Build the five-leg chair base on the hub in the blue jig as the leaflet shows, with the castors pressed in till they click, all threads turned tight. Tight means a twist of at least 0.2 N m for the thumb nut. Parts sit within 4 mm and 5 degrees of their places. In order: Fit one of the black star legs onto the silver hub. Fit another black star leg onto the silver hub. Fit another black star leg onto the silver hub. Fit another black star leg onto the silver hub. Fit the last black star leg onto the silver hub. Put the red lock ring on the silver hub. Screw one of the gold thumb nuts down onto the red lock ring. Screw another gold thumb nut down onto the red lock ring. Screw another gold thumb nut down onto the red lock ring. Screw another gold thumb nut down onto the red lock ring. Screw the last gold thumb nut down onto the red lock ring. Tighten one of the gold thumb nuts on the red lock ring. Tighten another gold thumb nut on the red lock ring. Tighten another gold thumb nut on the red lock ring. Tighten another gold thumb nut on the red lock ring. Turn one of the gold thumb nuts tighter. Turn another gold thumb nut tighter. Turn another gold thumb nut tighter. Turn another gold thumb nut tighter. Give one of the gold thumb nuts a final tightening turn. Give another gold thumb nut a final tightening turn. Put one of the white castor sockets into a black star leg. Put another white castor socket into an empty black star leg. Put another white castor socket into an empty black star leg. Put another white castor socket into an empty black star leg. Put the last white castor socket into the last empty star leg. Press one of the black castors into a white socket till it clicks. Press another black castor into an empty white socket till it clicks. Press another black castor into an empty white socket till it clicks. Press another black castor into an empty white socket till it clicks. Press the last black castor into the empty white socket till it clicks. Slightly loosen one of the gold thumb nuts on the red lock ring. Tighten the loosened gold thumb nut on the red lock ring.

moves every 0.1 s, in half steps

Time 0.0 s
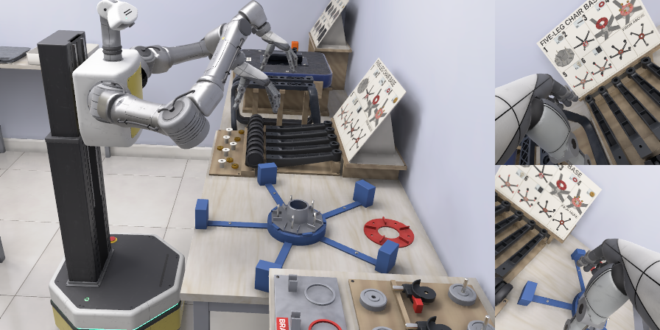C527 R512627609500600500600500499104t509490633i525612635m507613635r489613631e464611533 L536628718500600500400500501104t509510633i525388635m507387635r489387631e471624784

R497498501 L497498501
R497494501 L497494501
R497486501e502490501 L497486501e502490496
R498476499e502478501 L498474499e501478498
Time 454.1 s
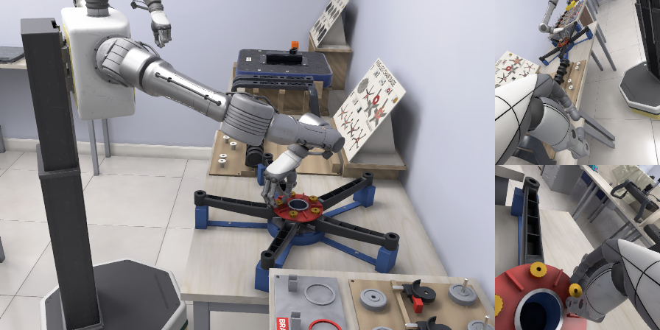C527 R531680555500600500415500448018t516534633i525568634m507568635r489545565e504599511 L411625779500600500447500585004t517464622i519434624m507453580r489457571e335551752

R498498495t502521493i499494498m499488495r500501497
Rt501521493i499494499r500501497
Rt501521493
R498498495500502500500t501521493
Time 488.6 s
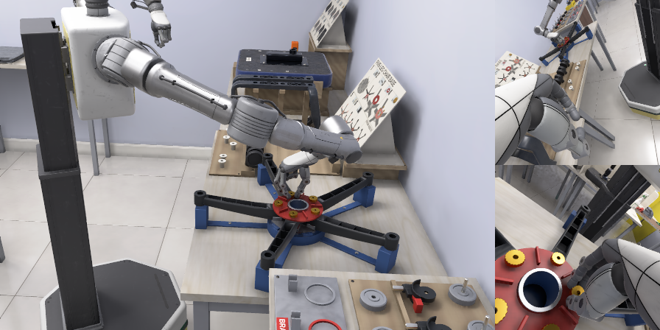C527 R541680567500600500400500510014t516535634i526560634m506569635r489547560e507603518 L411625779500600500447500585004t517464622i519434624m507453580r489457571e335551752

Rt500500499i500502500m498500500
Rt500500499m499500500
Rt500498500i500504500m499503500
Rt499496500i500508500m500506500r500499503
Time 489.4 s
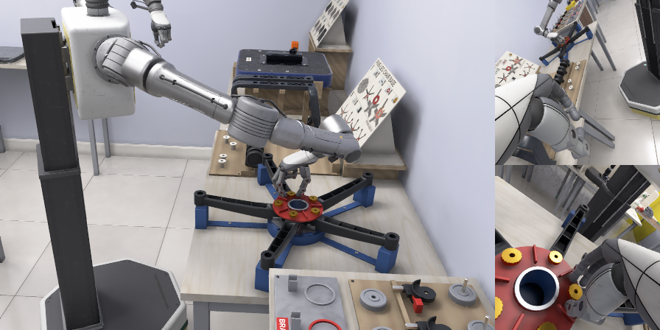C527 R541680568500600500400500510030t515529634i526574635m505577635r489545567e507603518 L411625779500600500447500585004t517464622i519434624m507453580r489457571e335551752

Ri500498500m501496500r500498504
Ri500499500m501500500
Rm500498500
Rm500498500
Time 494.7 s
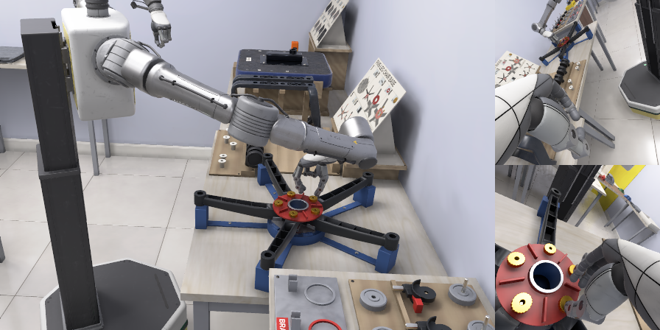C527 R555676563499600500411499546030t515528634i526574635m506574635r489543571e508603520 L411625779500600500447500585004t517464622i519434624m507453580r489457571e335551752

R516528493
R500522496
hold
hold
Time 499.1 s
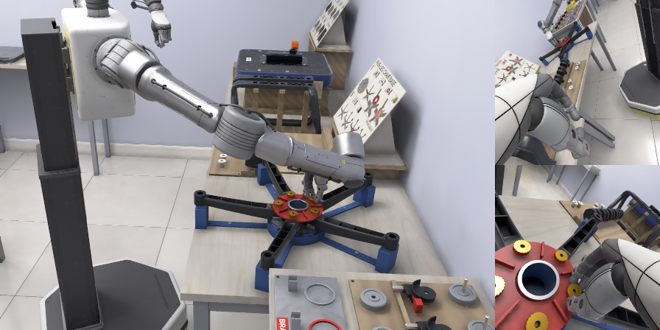C527 R557680563499600500459500591018t516533634i526568635m507567635r489547560e499605506 L411625779500600500447500585004t517464622i519434624m507453580r489457571e335551752

hold
R499498497t500501500i500501500m500501500
Rt500501500i500501500
Rt500498500i500504500m500503500
Rt500497499m500504499
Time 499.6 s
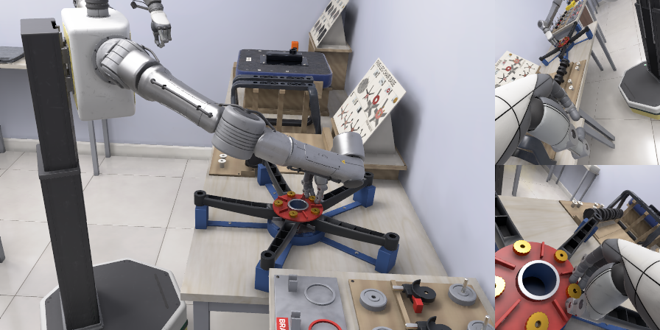C527 R557680562499600500459500591022t515532634i526570635m507569635r489547560e499605506 L411625779500600500447500585004t517464622i519434624m507453580r489457571e335551752

Ri500502500
Rt500498500m500501500r500498503
Rr500497507
Rt500500501r500497507
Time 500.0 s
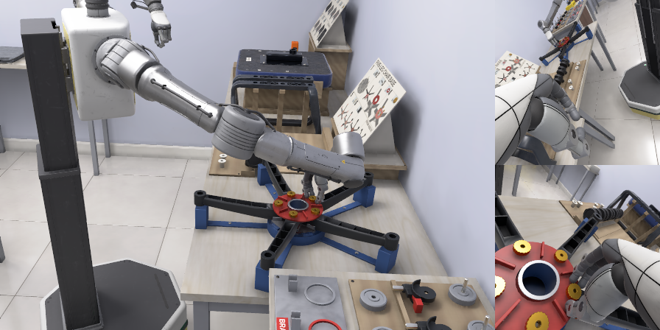C527 R557680562500600499459500591027t515529633i526572635m507572635r489544565e499605506 L411625779500600500447500585004t517464622i519434624m507453580r489457571e335551752

Rr500499506
Rr500500504
Rr500500503
Rt500502500i500496500m499498500r500500502
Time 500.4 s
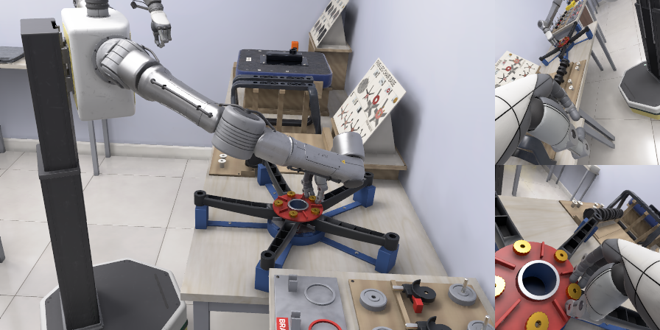C527 R557680562500600499459500591027t515529634i526572635m507572635r489544570e499605506 L411625779500600500447500585004t517464622i519434624m507453580r489457571e335551752

R496498498t501506500i500493500m499494500
Rt501509501i500490500m500491501r500500501
Rt501509501i500499500m500496501
R499500497t500506498i499496498m500498498
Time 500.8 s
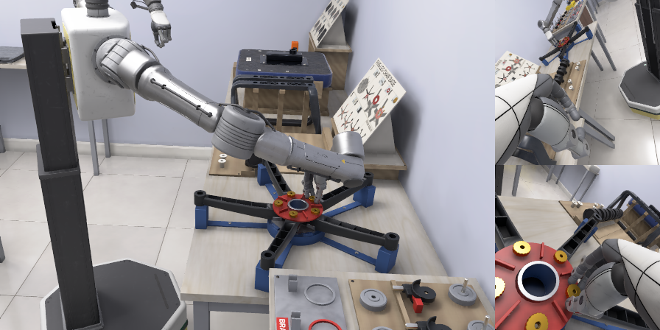C527 R557680563500600499459500591019t515533636i526568636m507567637r489544571e499605506 L411625779500600500447500585004t517464622i519434624m507453580r489457571e335551752

Rt502521491i497489495m499492494r500500497
Rt504532484i497481493m499484491
Rt504536483i497480492m499483492r500500497
R498498499500508500500t504535483i496479492r500500497
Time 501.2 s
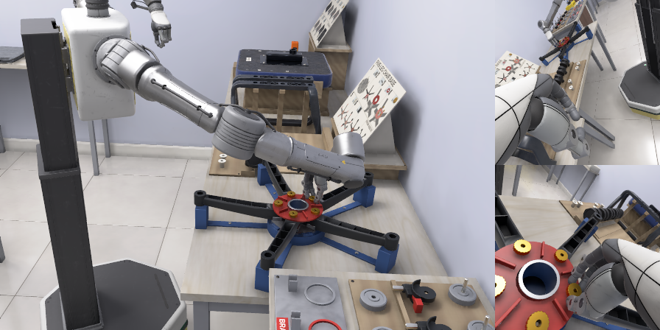C527 R557680562499600500459500591015t516535633i527567635m506566634r489544568e499605506 L411625779500600500447500585004t517464622i519434624m507453580r489457571e335551752

R496498498500520500500t504536483i495478492m499483492r500500497
R496498498501528498500t504536483r500500497
R496498498501530498500t504536483r500501497
R498498499500524500500t504537482r500501497
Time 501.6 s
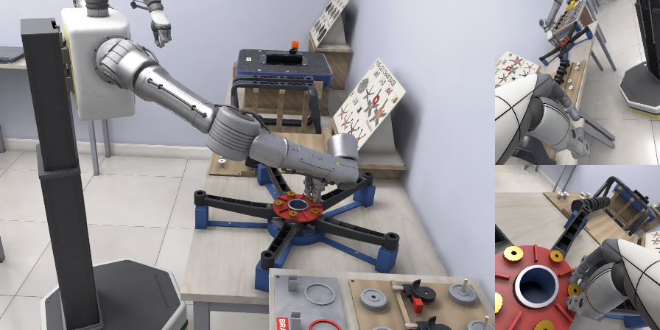C527 R557680562500600499477500597016t516534634i525567636m506567634r489544564e496604502 L411625779500600500447500585004t517464622i519434624m507453580r489457571e335551752

R498498499t504537482r500501497
Rt504537482i497480492r500501497
R498498499501502498500t504537482
Rt504537482r500501498
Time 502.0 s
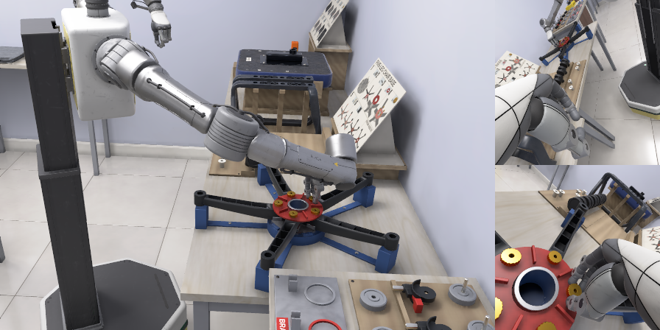C527 R557680562500600500480500598016t516534634i526566635m506567634r489545561e495604501 L411625779500600500447500585004t517464622i519434624m507453580r489457571e335551752

R498498499t504537482r500501499
R498498499500510500500t504537482
R498498499500522500500t503537482
R498498499500528500500t503537482
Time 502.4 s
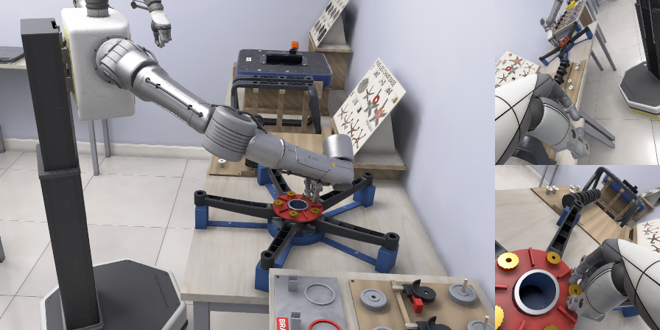C527 R557680562499600500489500599015t516535633i526565635m506568635r489546560e494603499 L411625779500600500447500585004t517464622i519434624m507453580r489457571e335551752

R500498500501530498500t503536483m500481491
R503498499501526498500t503536483
Rt503536483i497483493
Rt503536483
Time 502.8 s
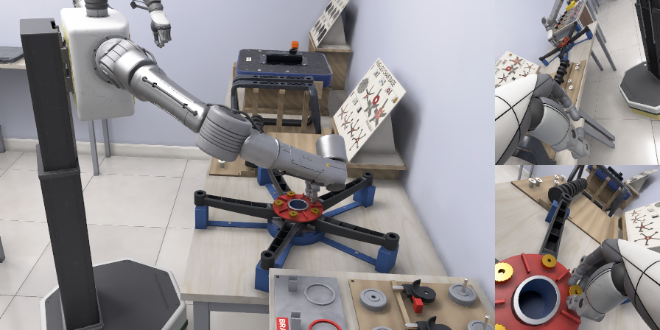C527 R557680562500600500502500600014t516535633i527563635m507568635r489546560e491602496 L411625779500600500447500585004t517464622i519434624m507453580r489457571e335551752

Rt503536483
Rt503536483
R503498499500508500500t503536483
R503498499500520500500t503536483
R504498497500528500500t503536483
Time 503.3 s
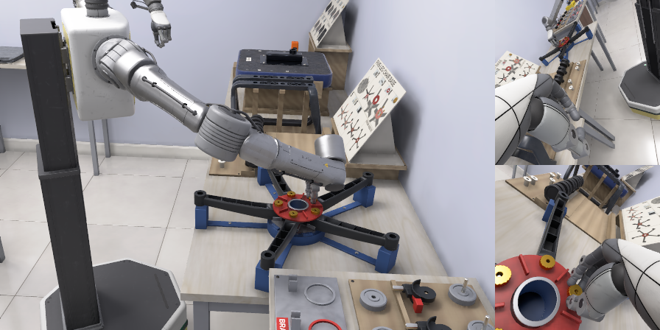C527 R557680562499600500509500600014t516535633i527563635m507568635r489546560e490601495 L411625779500600500447500585004t517464622i519434624m507453580r489457571e335551752

R504498497501532498500t503536483
R501498498501526498500t503536483
Rt503536483
Rt503536483
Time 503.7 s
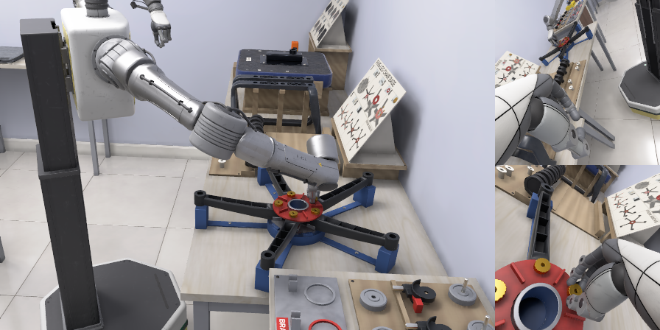C527 R557680562500600500524500597014t516536633i528563635m506567635r489546560e488599493 L411625779500600500447500585004t517464622i519434624m507453580r489457571e335551752

R503498499500502500500t503536483
Rt503536483
Rt503536483
Rt501519493i497492497m500490496
Rt500499500i500499500m500499500
Ri500501500m500501500
hold
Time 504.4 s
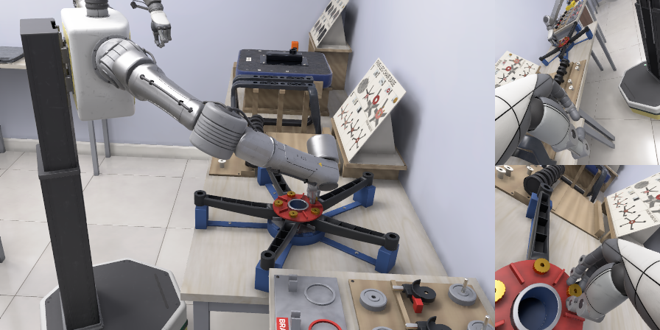C527 R557680562499600500525500597017t516533634i529564635m506569635r489546560e488599493 L411625779500600500447500585004t517464622i519434624m507453580r489457571e335551752

Rt500501500i499501500m500501500
Rt500500499m500501500
Rt499496500i500504500m500505500
Rt499495500i499506499r500498505
Ri499507499m500503500
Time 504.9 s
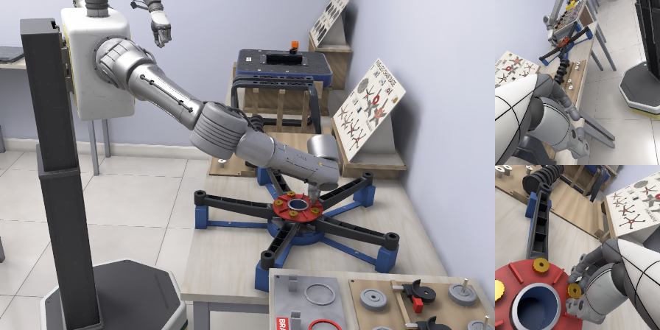C527 R557680562499600500525500597025t515530634i528569635m506573635r489546561e488599493 L411625779500600500447500585004t517464622i519434624m507453580r489457571e335551752

Rt500499500i497505500r500499506
Ri498501500m500498500r500499506
Rt500500501i499499501r500499506
hold
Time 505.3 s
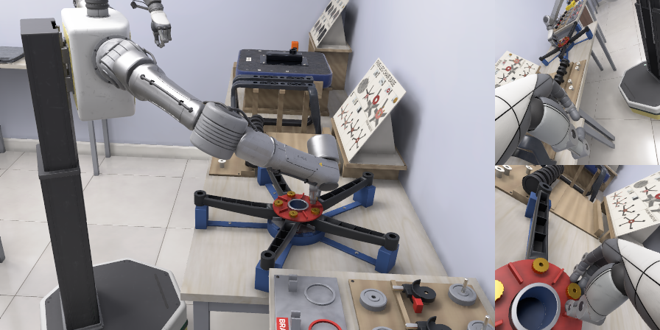C527 R557680562499600500525500597028t515529634i526573635m506572635r489544569e488599493 L411625779500600500447500585004t517464622i519434624m507453580r489457571e335551752

hold
hold
R498478499500496500500t500499500i500501500m500502500
R497460496500486500500
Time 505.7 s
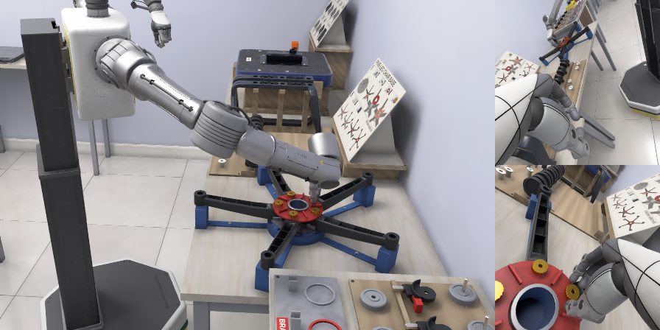C527 R557677562500600500523500597028t515528635i526573636m506573635r489543571e488598493 L411625779500600500447500585004t517464622i519434624m507453580r489457571e335551752

R498464492500454500500
R499484486500424500500
R500496484500408500500
R500500484499402502500
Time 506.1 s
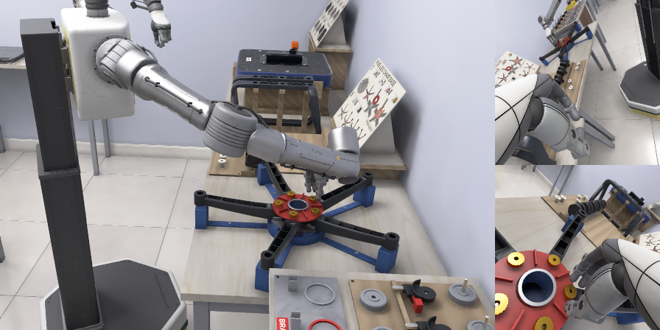C527 R557674560500600500476500597029t515528634i526573636m506574635r489543571e494601499 L411625779500600500447500585004t517464622i519434624m507453580r489457571e335551752

R497500485499400502500
R497498485497400501500
R497498485497402501500
R498496483497400501500
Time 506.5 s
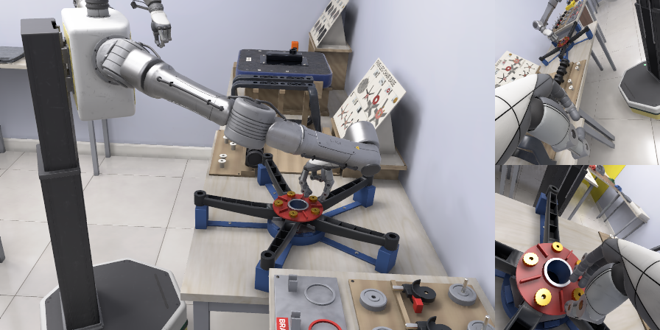C527 R557674556500600501413500549029t515528634i526573636m506574635r489543571e505603515 L411625779500600500447500585004t517464622i519434624m507453580r489457571e335551752

R498498483497400501500
R498498483496402500500
R498498483496400500500
R498498483497400501500
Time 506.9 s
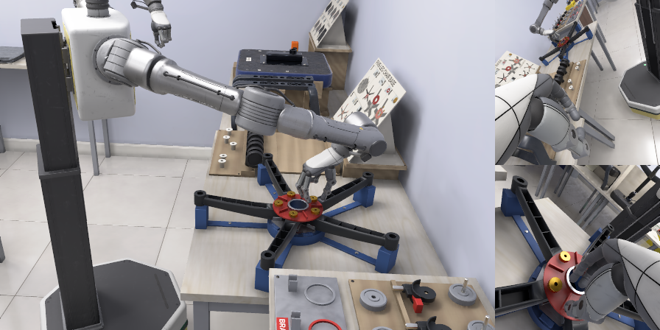C527 R557674553501600501403501477029t515528634i526573636m506574635r489543571e511598524 L411625779500600500447500585004t517464622i519434624m507453580r489457571e335551752

R498498483497400501500
R498498483497402501500
R496498482498402499500
R497498480498402499500
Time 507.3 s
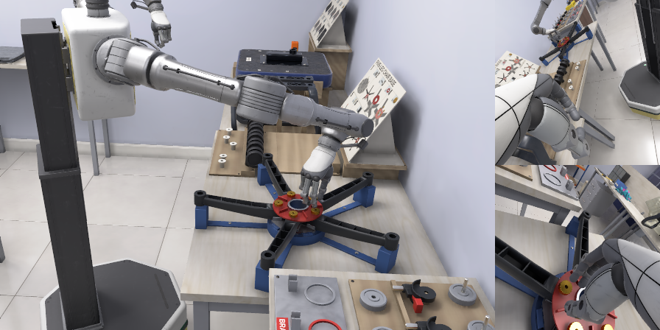C527 R557674549501600501443501418029t515528634i526573636m506574635r489543571e511591522 L411625779500600500447500585004t517464622i519434624m507453580r489457571e335551752

R498498483498404499500
R497502485498412499500
R498510487500430500500
R499520490500450500500
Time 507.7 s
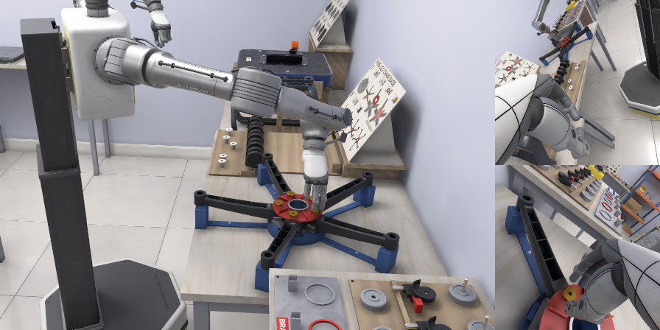C527 R557675546500600500498500400029t515528634i526573636m506574635r489543571e508584516 L411625779500600500447500585004t517464622i519434624m507453580r489457571e335551752

R499526493500474500500
R497526496
R498516499
R498506499
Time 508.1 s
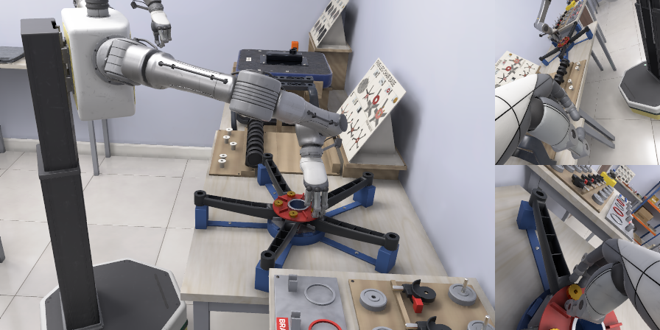C527 R557680546500600500506500400028t515529634i526573636m506574635r489543571e508586515 L411625779500600500447500585004t517464622i519434624m507453580r489457571e335551752

hold
Rt500498500
Rt500501500i500497500m500499500
R496498498t501505500i500494500m500495500
R496496498t501508500i500491500m500492500
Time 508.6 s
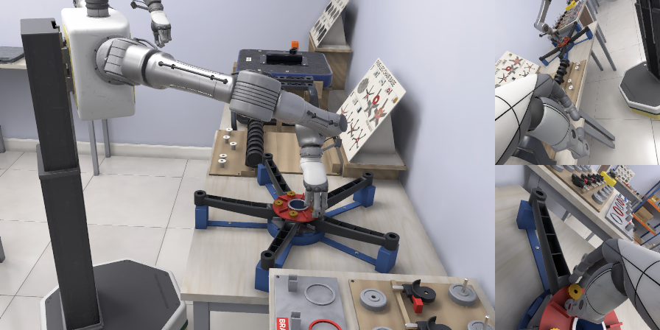C527 R557680546500600500505500400025t515530634i526571636m506572635r489543571e508586515 L411625779500600500447500585004t517464622i519434624m507453580r489457571e335551752

Rt501509500i500494500m500490500
R498500499t500499500i499499499m500495500
Rt501508497i499494498m500498498
Rt502524491i497487495m500491495r500501498
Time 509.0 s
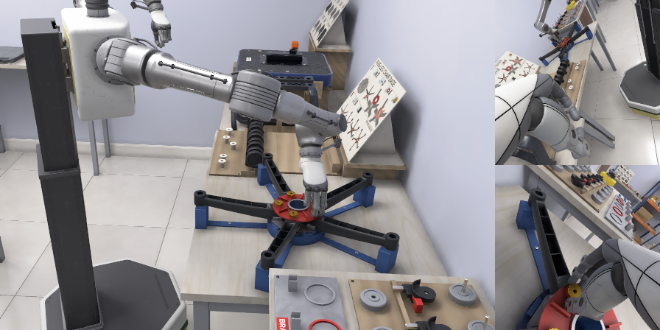C527 R556680546500600500505500400019t516533635i526568636m506567636r489543571e508586515 L411625779500600500447500585004t517464622i519434624m507453580r489457571e335551752

R498500499t504536484i497480493m499485492r500500497
R498498499500502500500t504535485r500500497
R499498497500512500500t504535484i496480493m499484493r500500497
R499498497500524500500t504537482i495479492m500483492r500500497
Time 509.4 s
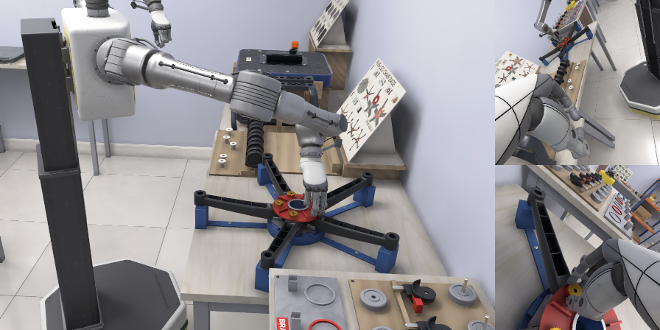C527 R557680546500600500502500400015t516535634i527566635m505566634r489544568e508586515 L411625779500600500447500585004t517464622i519434624m507453580r489457571e335551752

R497498496500530500500t504538482r500500497
R496498498500528500500t504538482m500484492r500500497
R498500499500518500500t504538481r500501497
R499500497500508500500t504539481r500501497
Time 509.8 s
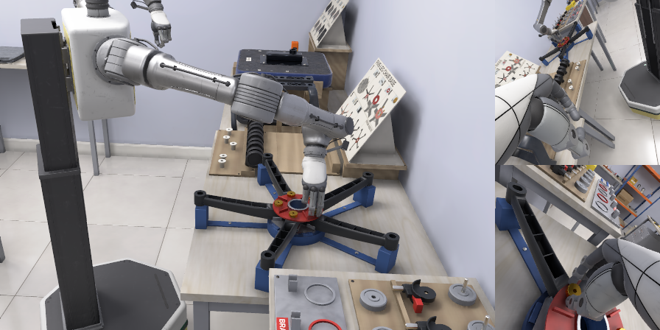C527 R556680546500600500484500401015t516535634i525567636m505565634r489544564e509588517 L411625779500600500447500585004t517464622i519434624m507453580r489457571e335551752

Rt504538482i497478491r500501497
Rt504538482m501486493r500501498
R499500497500504500500t504538481
R501500498500514500500t504538481r500502499
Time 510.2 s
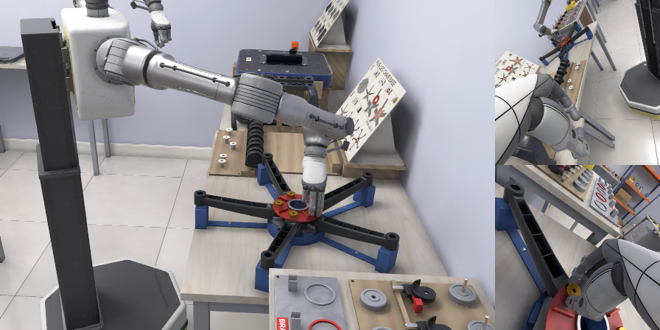C527 R556680546500600500483500401015t516535634i526567636m507565634r489545561e509589518 L411625779500600500447500585004t517464622i519434624m507453580r489457571e335551752

R502500496500526500500t504538481
R502500496500532500500t504538482
R502498496500530500500t504538482
R502498496501520498500t504538482
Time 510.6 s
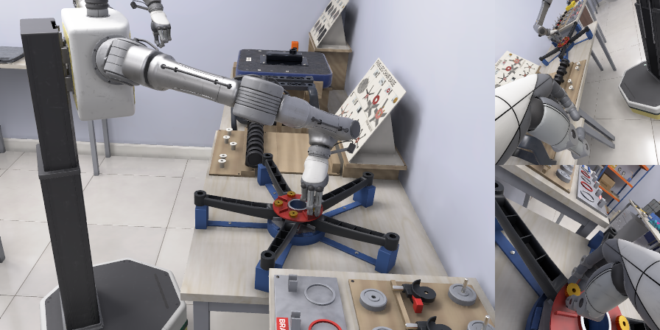C527 R556680546500600499465499406015t516534634i526567636m508566634r489547560e510591520 L411625779500600500447500585004t517464622i519434624m507453580r489457571e335551752

Rt504539482e503498506
Rt504538481
R505500496500502500500t504538482m499487494
Rt504538482m499488494
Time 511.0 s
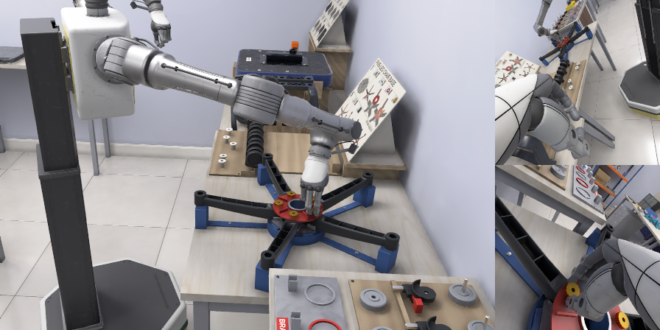C527 R556680546500600500462500407014t516535634i527567636m507564634r489547560e510590520 L411625779500600500447500585004t517464622i519434624m507453580r489457571e335551752

Rt504538482
Rt502530488i497483494m499491496
Rt501511497i499494498m500497499
Rt500499500i499500500m501500500
Ri499501500m500501500
Ri499501500m500501500
